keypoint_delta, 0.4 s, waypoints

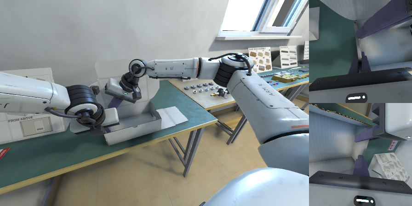R -217 300 371, -62 78 -6, -71 -59 -37, 0. L -208 354 310, -16 89 44, 94 0 35, 9. Base. Head -32 33. Camera 385, 0 54 84, 100 0 0

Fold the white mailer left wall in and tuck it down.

R493481499512509501511511501 L499501503520502503480502489 B500500500
